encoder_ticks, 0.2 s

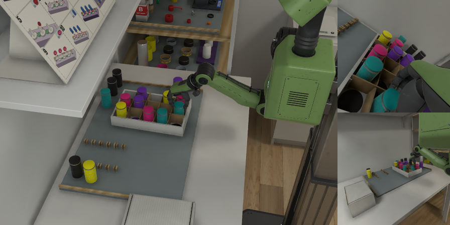R joints 1 12 119 -84 13, 471 -238 102, 0 -7 -100, 98 -19 1, 38, tips 15 18 125, 24 71 126, 6 70 125, -10 43 56. Torso joints 748. Base. Camera 193 1142 1293, 17 -73 -66, -97 -23 0
2062,2188,3407,1087,2202,38,15,18,125,24,71,126,6,70,125,-10,43,56,748,0,0,2048

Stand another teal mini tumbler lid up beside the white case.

2062,2189,3408,1085,2202,41,15,16,125,24,73,126,6,73,126,-10,41,56,748,0,0,2048
